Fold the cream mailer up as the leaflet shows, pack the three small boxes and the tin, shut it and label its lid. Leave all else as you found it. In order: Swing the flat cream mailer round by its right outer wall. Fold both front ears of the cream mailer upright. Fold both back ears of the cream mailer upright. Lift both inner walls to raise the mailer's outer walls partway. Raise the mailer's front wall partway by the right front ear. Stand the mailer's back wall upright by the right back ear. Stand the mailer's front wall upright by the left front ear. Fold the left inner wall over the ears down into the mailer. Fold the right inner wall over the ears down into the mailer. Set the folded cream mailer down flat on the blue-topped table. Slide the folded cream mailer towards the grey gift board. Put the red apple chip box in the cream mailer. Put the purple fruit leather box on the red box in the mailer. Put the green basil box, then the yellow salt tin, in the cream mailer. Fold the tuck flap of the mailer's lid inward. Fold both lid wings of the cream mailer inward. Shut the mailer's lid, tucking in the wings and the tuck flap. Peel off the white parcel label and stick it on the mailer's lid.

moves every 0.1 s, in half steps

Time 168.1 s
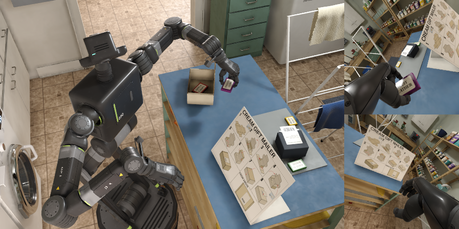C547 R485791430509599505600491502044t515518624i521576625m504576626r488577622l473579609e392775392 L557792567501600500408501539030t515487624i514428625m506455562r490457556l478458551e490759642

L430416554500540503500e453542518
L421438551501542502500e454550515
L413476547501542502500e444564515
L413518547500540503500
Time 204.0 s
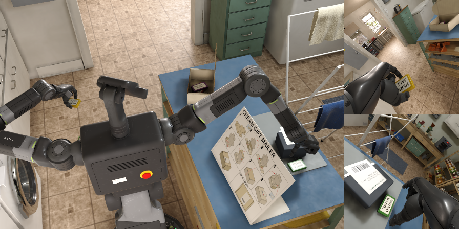C547 R633825487496600499595504531063t515494625i515600626m506543574r490540566l479539559e565717488 L368794545507599508474510404024t516479624i516424625m506455563r490457556l478458551e309749457

R498584501500500497500e531566517
R497588500500500497500
R498582501
R497570500500500497500
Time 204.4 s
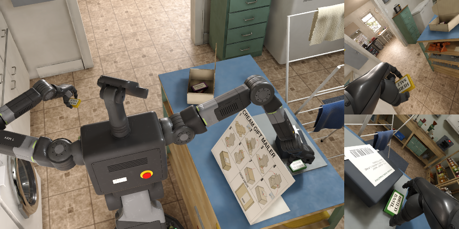C547 R634845487497600499595503531063t515494625i515600626m506543574r490540566l479539559e571731491 L368794546507599508474510404024t516479624i516424625m506455563r490457556l478458551e309748457

R498552501
R498528501
hold
hold
Rt500502500i500499500
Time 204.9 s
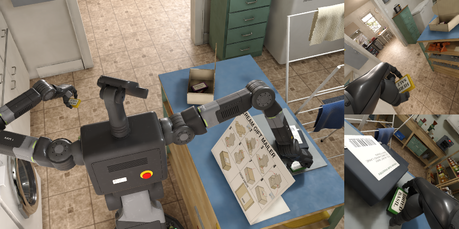C547 R634850487498600500595502531063t515494625i515600626m506543574r490540566l479539559e572737491 L368794545507599508474510404024t516479624i516424625m506455563r490457556l478458551e309749457

Rt500504500i500497500
Ri500497500
Rt500504500i500496500
Rt500504500i500496500
Ri500496500 Lt500479495
